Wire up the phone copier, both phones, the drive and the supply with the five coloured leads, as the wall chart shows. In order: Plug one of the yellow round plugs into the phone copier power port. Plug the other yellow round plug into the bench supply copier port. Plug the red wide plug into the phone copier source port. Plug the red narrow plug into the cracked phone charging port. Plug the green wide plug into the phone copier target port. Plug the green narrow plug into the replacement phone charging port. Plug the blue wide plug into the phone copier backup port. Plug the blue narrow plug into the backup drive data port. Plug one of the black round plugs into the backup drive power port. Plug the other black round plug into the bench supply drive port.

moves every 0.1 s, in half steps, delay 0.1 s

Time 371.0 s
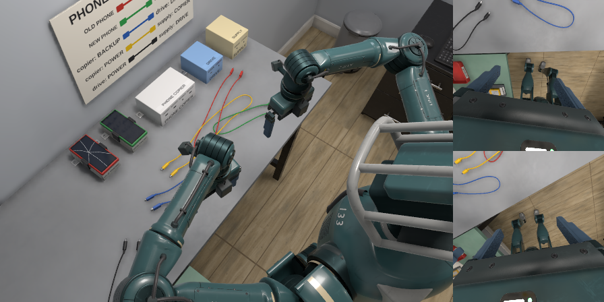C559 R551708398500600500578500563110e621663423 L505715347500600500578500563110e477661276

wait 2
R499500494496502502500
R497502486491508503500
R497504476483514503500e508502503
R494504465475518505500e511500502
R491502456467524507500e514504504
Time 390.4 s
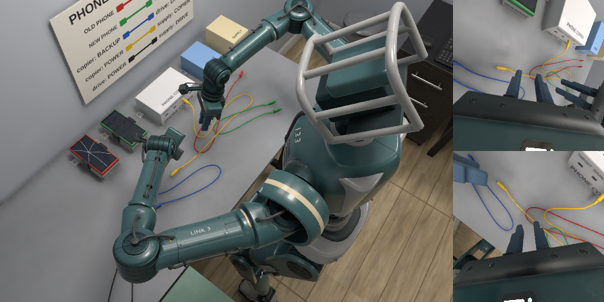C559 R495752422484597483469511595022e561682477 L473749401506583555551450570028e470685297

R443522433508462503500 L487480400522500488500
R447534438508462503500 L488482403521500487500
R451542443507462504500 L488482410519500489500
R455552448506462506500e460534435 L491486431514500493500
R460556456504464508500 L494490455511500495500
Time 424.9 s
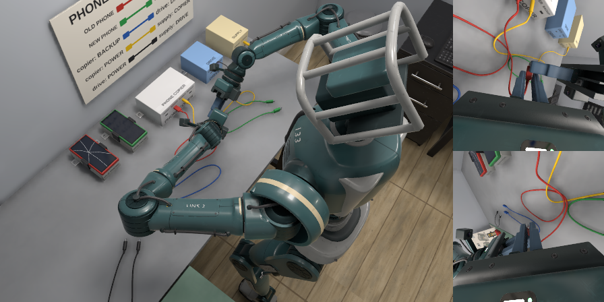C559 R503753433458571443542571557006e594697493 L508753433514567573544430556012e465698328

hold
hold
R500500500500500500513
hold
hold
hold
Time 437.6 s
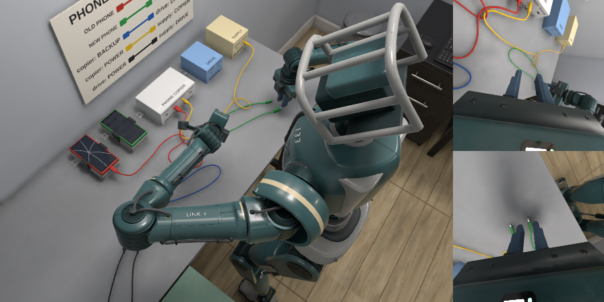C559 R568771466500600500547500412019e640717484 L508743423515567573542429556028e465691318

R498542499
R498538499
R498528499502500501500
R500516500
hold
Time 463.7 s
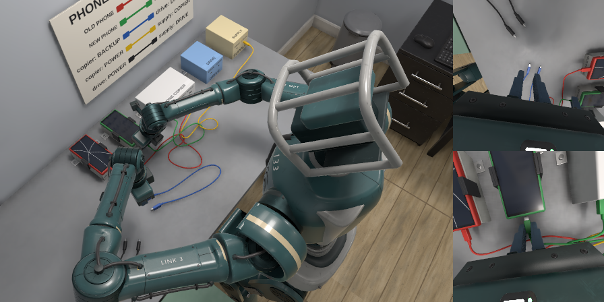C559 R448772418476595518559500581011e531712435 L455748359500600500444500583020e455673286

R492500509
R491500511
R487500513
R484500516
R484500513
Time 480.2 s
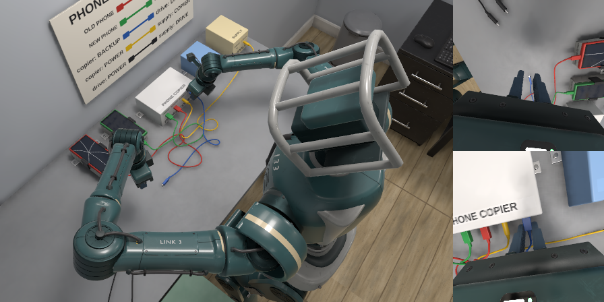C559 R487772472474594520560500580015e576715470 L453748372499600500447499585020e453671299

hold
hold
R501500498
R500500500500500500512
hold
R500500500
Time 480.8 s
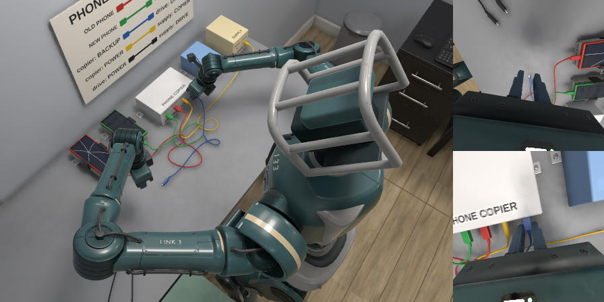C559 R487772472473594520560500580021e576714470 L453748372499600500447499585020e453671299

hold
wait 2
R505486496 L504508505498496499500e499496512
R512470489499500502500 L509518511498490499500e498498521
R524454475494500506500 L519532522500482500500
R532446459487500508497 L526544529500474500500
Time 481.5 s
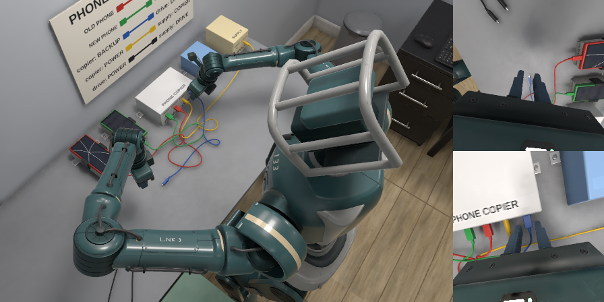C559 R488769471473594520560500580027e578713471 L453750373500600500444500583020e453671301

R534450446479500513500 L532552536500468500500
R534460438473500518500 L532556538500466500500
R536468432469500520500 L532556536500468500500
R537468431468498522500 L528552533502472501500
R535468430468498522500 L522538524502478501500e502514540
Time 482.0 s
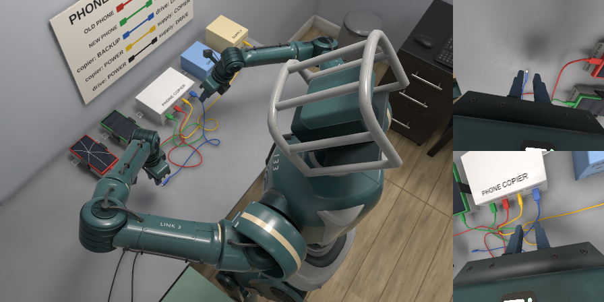C559 R497757457460592503559523578024e592712473 L461763382500600499424501565020e452676314

R535468430468500522500 L513524516500486500500
R537466431467500521500 L507510507
R536466432469498520500 L503502502500498500500
R534466434469498520500
R532468437472498520500
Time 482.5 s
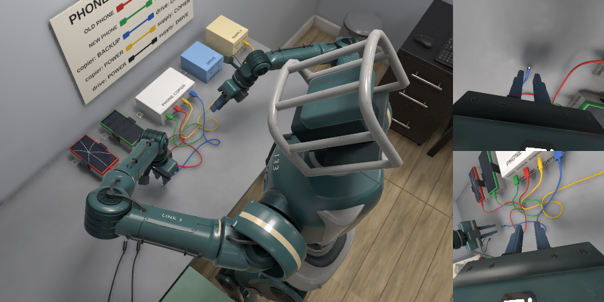C559 R506749438443579479550555567024e609711473 L465769386500600500417500556020e452679320

R526476455478500514500
R516484470486500510500
R507494486492498504500
hold
R500500500
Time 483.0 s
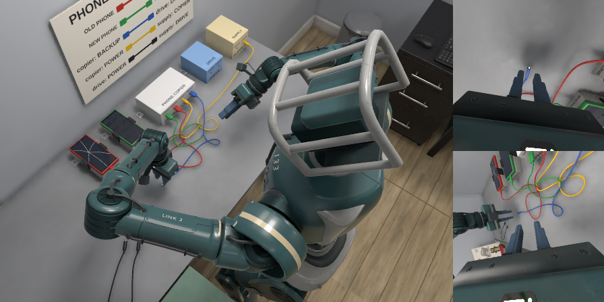C559 R512743428434567466543570557024e619709471 L465769386500600500417500556020e452678320

hold
L500502500
L500512500
L500522500
L499536502
L499544502
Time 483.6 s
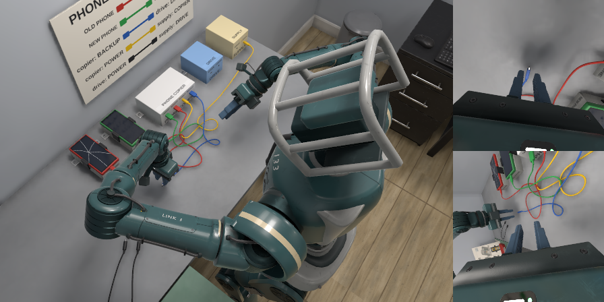C559 R512743427434567465542571557024e619709471 L465771386500600500417500556020e452680321

L500540500
L500528500
L500514500502502501500
hold
hold
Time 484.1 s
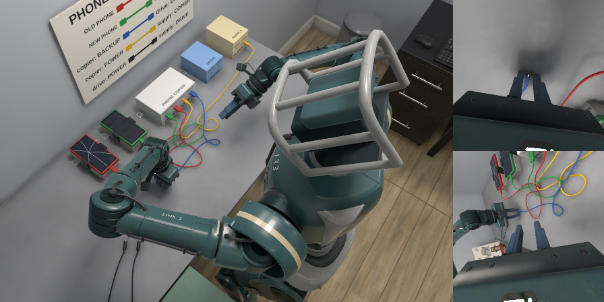C559 R512743428434567466542571557024e619709471 L465780386500600500417500556020e452685323

L498500499500500500479
hold
L500500500
hold
hold
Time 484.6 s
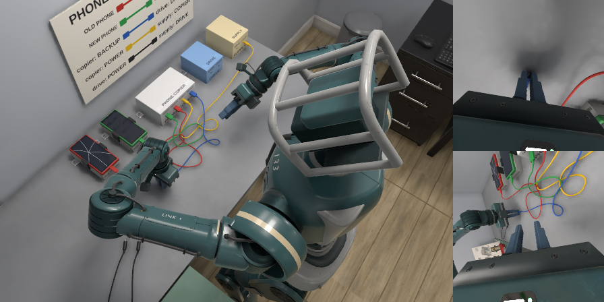C559 R512743428434567465542571557024e619709471 L465780386500600500417500556007e452685323

hold
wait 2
L500486500
L501470503502504501500e502476497
Re501492503 L503462507507516504500
L507464512509528508500
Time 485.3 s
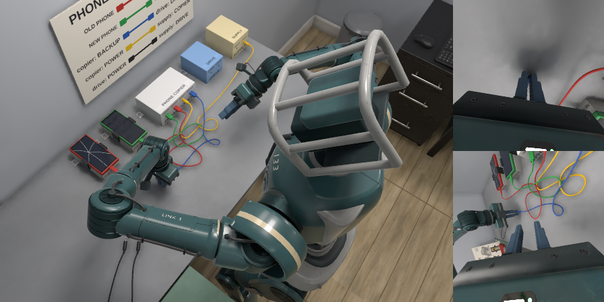C559 R512743428434567465542571557024e619709471 L465777386500600501418499557006e452683322

L506464516512534511500
L506464516514534512500
R500500500 L508466517514534512500
L511472517512534511500
L513474521512536511500
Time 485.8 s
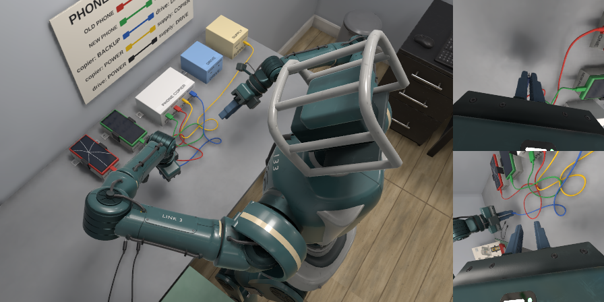C559 R512743428434567465542571557024e619708471 L467767390492599513438485577006e452676319

L513476523515536510500
L517478528517534504500
L520480531519534501500e499496490
L524482533518534498500
L528484533518536498500
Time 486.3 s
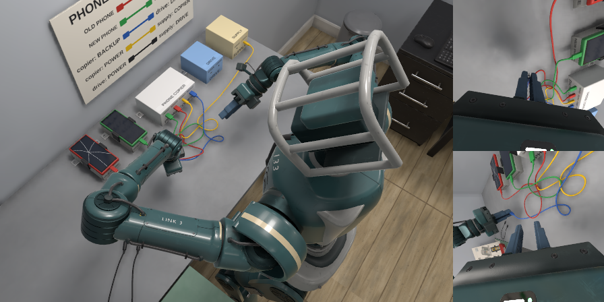C559 R512743428434567466542571557024e619707471 L471761396493595529466470589006e452675316

L530488537518534498500
L530490537520534499500
L530490537520534499500
L530490534518536498500e499508504
L530490534518536498500
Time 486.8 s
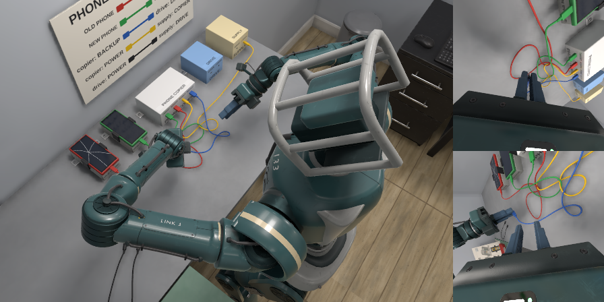C559 R512743428434567465542571557024e619707471 L479758406506589545495455589006e452677316

L530490534518534498500
L530490534518534498500
R498500499 L530490534520534499500
R493504496 L529490532520536499500
R486510488 L530490530518536498500
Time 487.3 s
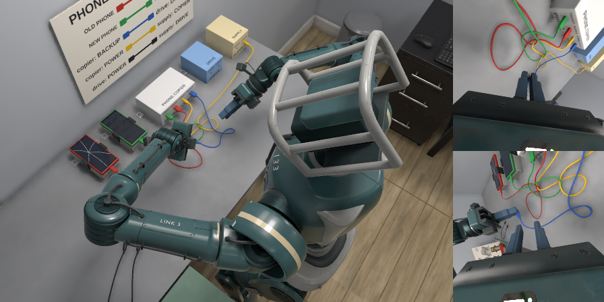C559 R512743428434567466542571557024e619708471 L487755414523581555521441578006e451682318

R474516478 L529490532518534498500
R467520471 L528490531517532499500
R471518476 L522492522514526500500
R482512483 L516496513510518499500
R491506492 L508498506
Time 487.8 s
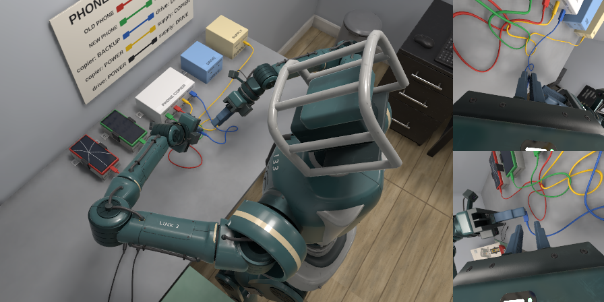C559 R505747422434567465542571557024e610714472 L494753422540572557540430559006e451692321

hold
hold
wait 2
R495506497500502500500
R487514491
R480522487
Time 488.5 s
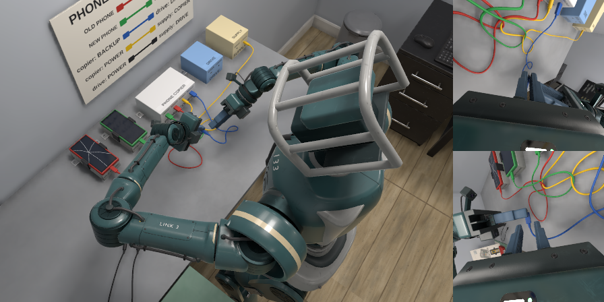C559 R504748421434567466543571557024e608716472 L495752423543570557542429557006e452694321

R477526484500502500500
R480524487
R485518490
R492510494
hold
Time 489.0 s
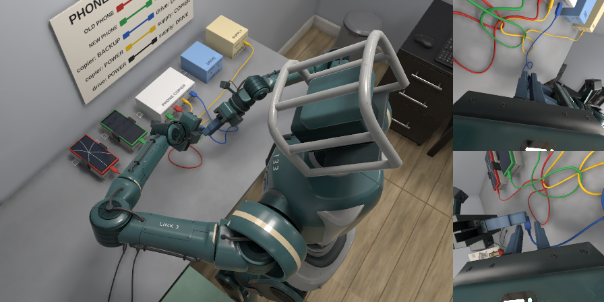C559 R499754418434567467543571556024e602721470 L495752423542570557542429557006e452694321

hold
R500498500500500500476
hold
hold
hold
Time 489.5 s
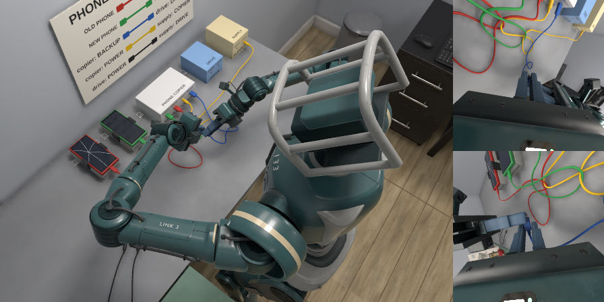C559 R498754417434567467543571556012e602721470 L495752423543570557542429557006e452694321

hold
hold
L500500500500500500513
hold
hold
hold
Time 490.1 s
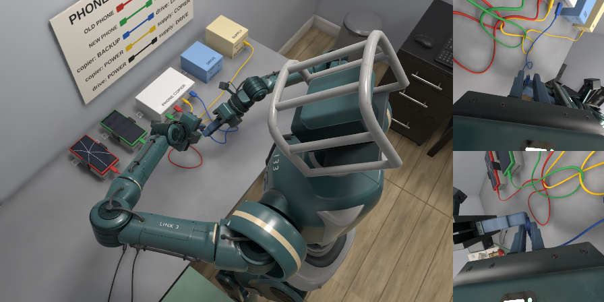C559 R498754418434567467543570556011e602721470 L495752423543570557542429557019e452694321

L495494497
L488484489e497486486
L475472473499502502500
L460464452497506505500
R503502507501500498500 L451468433495514511503
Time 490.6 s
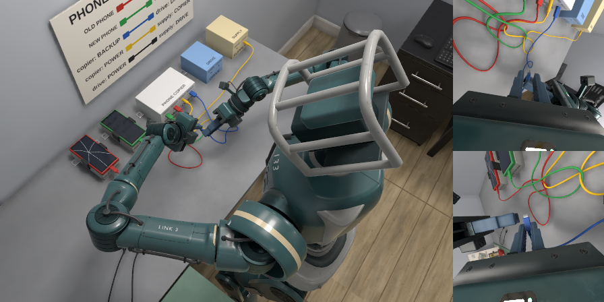C559 R498754418434567467543571556011e602721470 L491749419542571556543430557019e451692318

R506502521504500498500 L450484421492522516500
R512504547509500494500 L453498416488526521500e501482448
R518506574515500488500 L451504415487528523500e503480449
R523508595520500484500 L451506412487530523500e505482453
R525510603522500481500 L451508412487530523500e506488451
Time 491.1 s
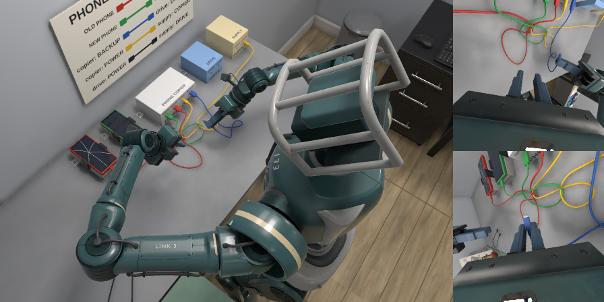C559 R502755429438574472547563561011e605717471 L478746398539582541565443551022e450688302

R527508607524500482500 L450506413487528523500e508486452
R528508605524500482500 L448504412487528523500
R528510605524500482500 L448506412486528524500
R527508607522500481500 L448506412486528524500
R526510609521500483500 L448506412487528523500
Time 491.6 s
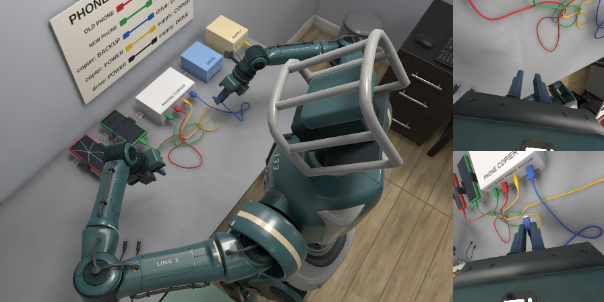C559 R509758457452587489555541573011e610709473 L464747375529593523586464536022e453685289

R526512609524500482500 L448506412487528523500e517492453
R522516608526500483500 L447504414489528524500e519488453
R518520606526500483500 L447502414487528523500e521496451
R514522605524500485500 L447502417487528523500e521502454
R510526600524500485500 L448504420487528523500e522504457
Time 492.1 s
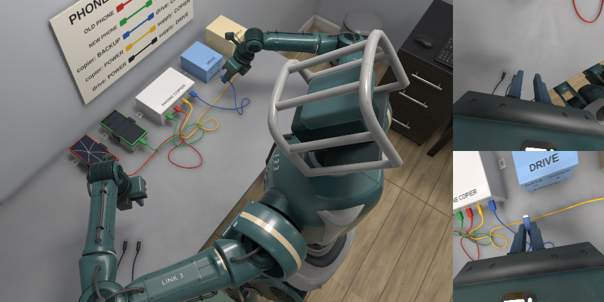C559 R515762485466594507559516579011e609707474 L450748352512599508598486516022e457684276

R507526584521500487500 L456504432489522519500
R503518560514500493500 L470502451493516514500
R501510532508500496500 L483500472494510508500
R501504513
L497500498
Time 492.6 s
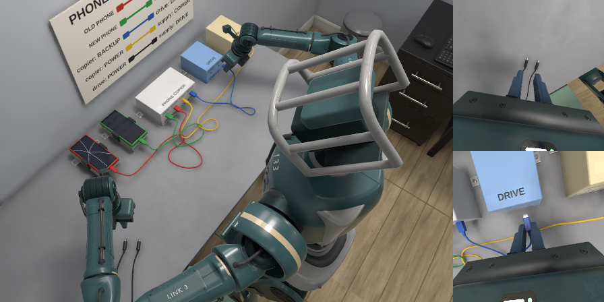C559 R517766501473595519560501580011e604708474 L441748339500600500600500500022e462685267

hold
hold
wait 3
R491504489502500501500
R481508478
R471514468502500501500
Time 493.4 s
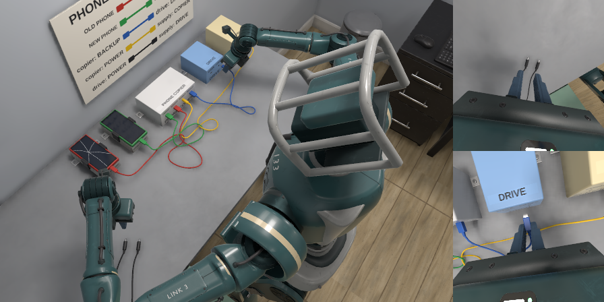C559 R515767500473594520560500580011e604708474 L441748339500600500600500500022e462685267

R467520466502500504500
R472524477e477510499
R478522490e478506500
R486512500
R492504502
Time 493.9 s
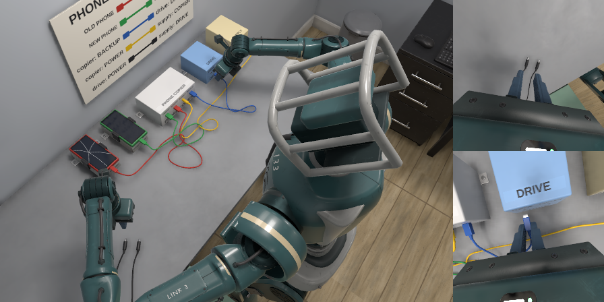C559 R509772495472594521560500580011e599711474 L441748339500600500600500500022e462685267

R494500506
R494500506
R491500506
R491500506
R491500506
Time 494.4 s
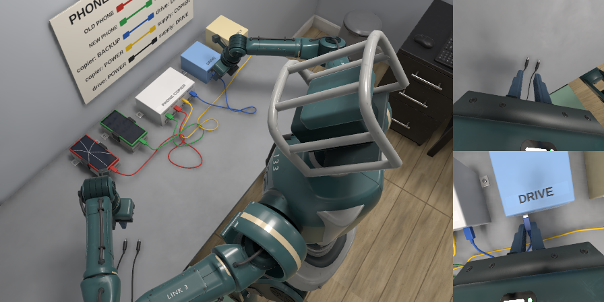C559 R507772496472594521560500580011e596712474 L441748339500600500600500500022e462685267

R490500508
R487500508
R483500511
R483500511502500501500
R483500511
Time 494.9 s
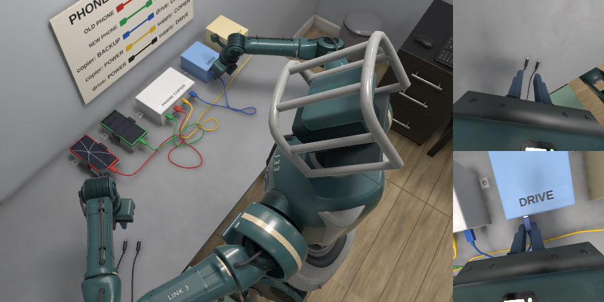C559 R506772497473594521560500580011e595712474 L441748339500600500600500500022e462685267

hold
hold
hold
R493500503
R500500500
R501500498
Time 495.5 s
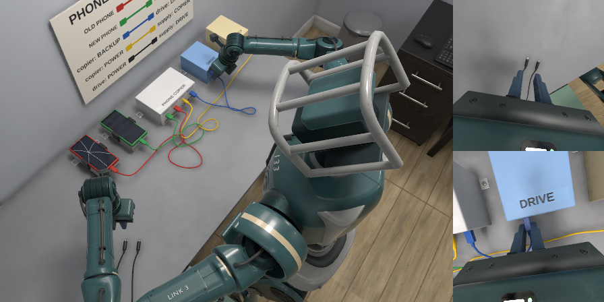C559 R506772497473594521560500580011e594712474 L441748339500600500600500500022e462685267

hold
hold
hold
R497500501500500500512
hold
hold
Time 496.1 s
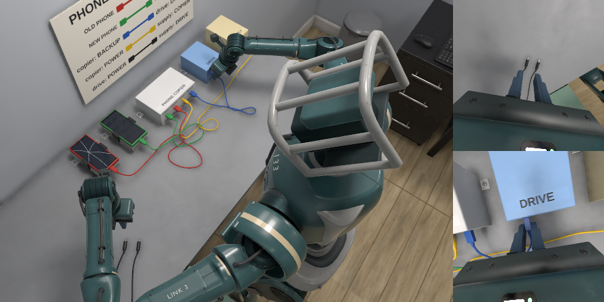C559 R505772497472594521560500580017e595712474 L441748339500600500600500500022e462685267

hold
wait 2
R505488496 L500510500
R512474489499500502500 L500524500
R517454468495500504500 L500548500
R517444446490500508500 L500566500
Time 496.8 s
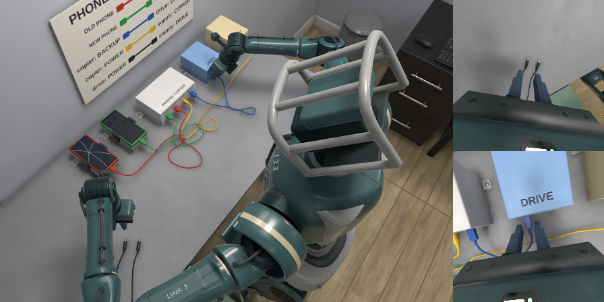C559 R506770496472594521560500580023e596711474 L441751339500600500600500500022e462686267

R507450421482498512500 L500576500500498500500e492512512
R501464402476498515500 L500572500e492510512
R496472394472500517500 L500554500
R497474392472500517500 L501536498
R496472391473498518500
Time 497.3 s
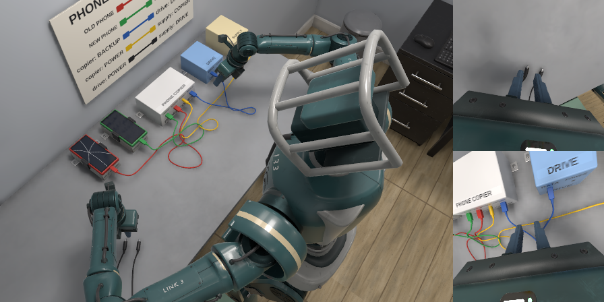C559 R508758475461592506559520578023e605709474 L441768339500600500600500501022e460689270

R496472391473498518500 L502504501
R495472393473500518500e516500498
R496472394472500517500
R496470394473498518500
R496472394473498518500
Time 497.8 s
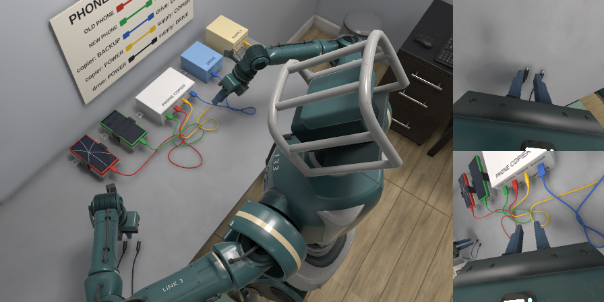C559 R507751447446583485553547570023e609709473 L441770339500600500600500501022e460690270

R497472397473498518500
R496472406474498517500
R497478428482498512500
R499488454487500508500
R498494477
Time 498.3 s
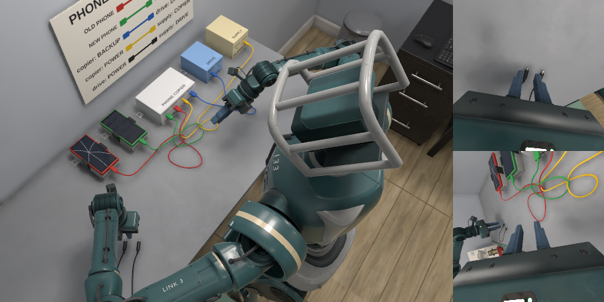C559 R506744422435569468544568559023e609713472 L441770339500600500600500501022e460690270

hold
hold
hold
L498512499
L497524498500502500500
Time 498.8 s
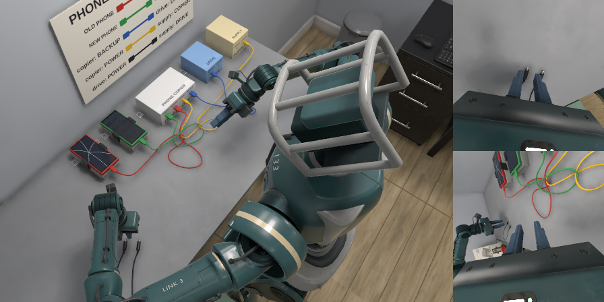C559 R505743419434567466543571556023e608714472 L441770339500600500600500501022e460690270

L497538498
L498544499500502500500
L498540499
L498530499
L500516500
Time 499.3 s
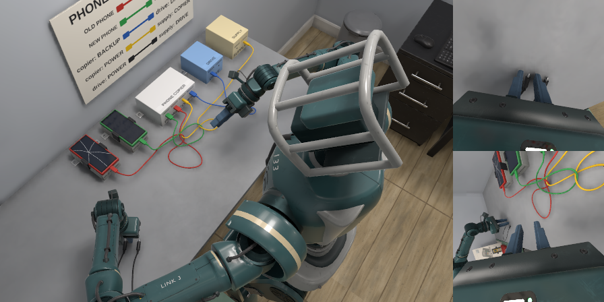C559 R505743419434567466543571556023e608714472 L441780339500600500600500499022e459692272

hold
hold
L500500500500500500477
hold
hold
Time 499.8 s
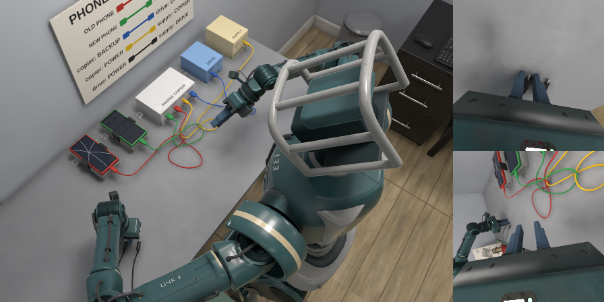C559 R505743419434567466543571556023e608714472 L441781339500600500600500499013e458693273

hold
hold
hold
L502482501
L504462505502496497500
L512438515502486489500
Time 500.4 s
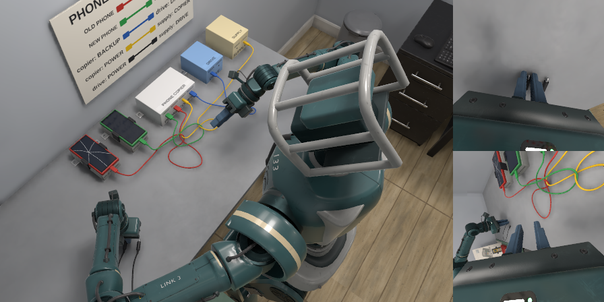C559 R505743419434567466543571556023e608714472 L441779339500600500600500500010e459693273

Re500500500 L521426526502478479500e496476507
L530428544504472476500
L539444560507470476500
L552462578509472475500
L559474592511472476500
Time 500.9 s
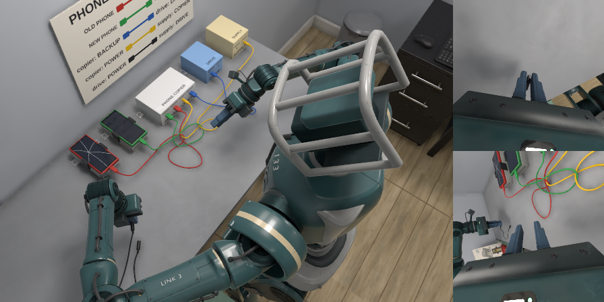C559 R505743419434567466543571556023e608714472 L448762350517598506596482521010e458688275

L561482599513472477500e480502552
L561486599514470478500e483502551
L560488598516470477500e485508548
L560490598516470477500e488512547
L559490599514470478500e488510550
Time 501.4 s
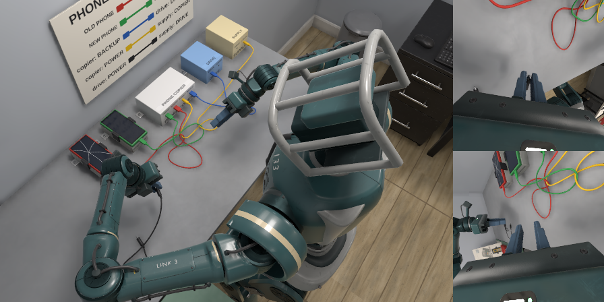C559 R505743419434567466543571556023e608714472 L465758375534591524581459542010e453689287

L559488599514470478500e490510551
R494502494 L559486599516470477500
R486508488 L557488598516470477500
R474516478 L555488597514470478500
R467522471 L552488592515472481500e499510559
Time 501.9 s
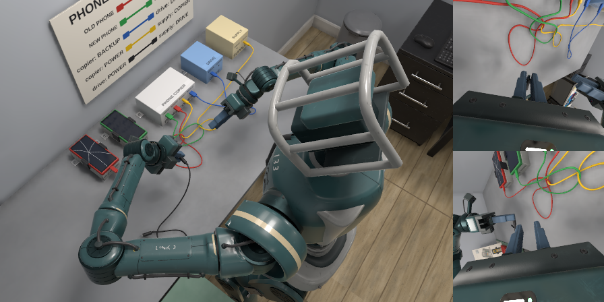C559 R503744418434567466543571556023e606716472 L481755401542579544557439554010e451693302

R472518474 L540492573513478484500
R481512482 L524494547509484489500
L512496522
R497502498
R500500500
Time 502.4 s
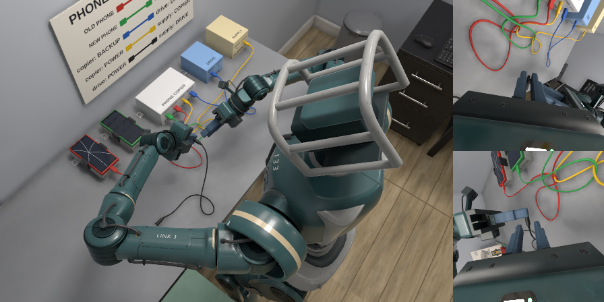C559 R498747413434567466543571556023e598721470 L489753414543571556542429557010e450695312

hold
R500500500500498500500
R500500500
hold
hold
R494506494
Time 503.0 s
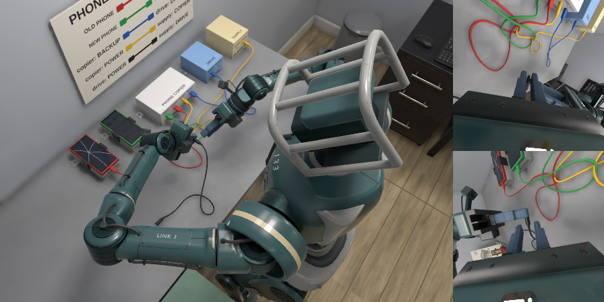C559 R498748413434567466542571557023e598721470 L489753414543571556542429557010e450694312

R489512488
R482522483e477514494
R479526481500502500500e474516492
R481522485
R486516488
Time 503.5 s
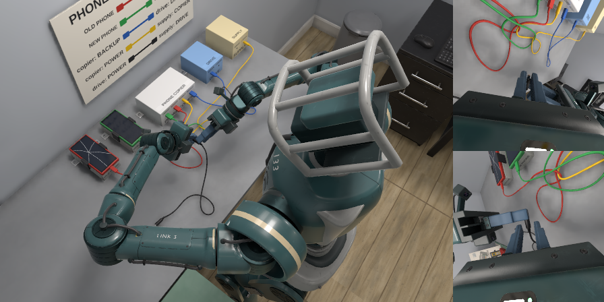C559 R494752409434567466542571556023e593724469 L489753414543571556542429557010e450695312

hold
hold
R500500500
R500500500500500500476
hold
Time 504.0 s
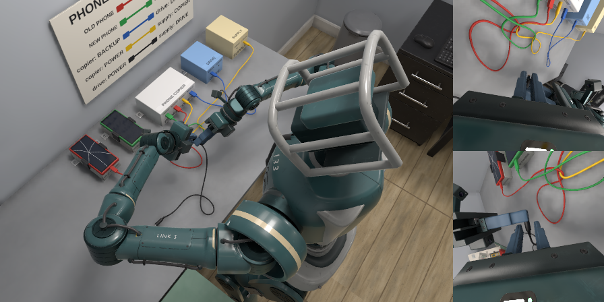C559 R493754408434567466543571556022e591726468 L489753414543571556542429557010e450695312

hold
hold
hold
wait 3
L500500500500500500513
hold
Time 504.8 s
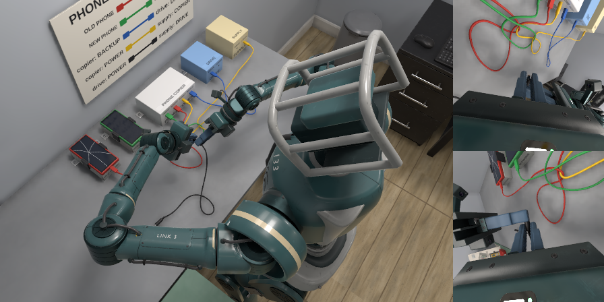C559 R493754408434567466543571557010e591726468 L489753414543571556543429557011e450695312

hold
hold
L495494497
L488484489
L475472473499500502500
L460462452495500504500
